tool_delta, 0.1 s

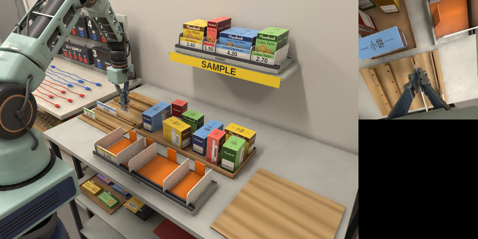R -242 558 1027, -2 100 1, -61 0 -80, 3. Base. Camera 665, 0 52 85, 100 1 0

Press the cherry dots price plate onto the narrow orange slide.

R523523485499499500497 B500500500
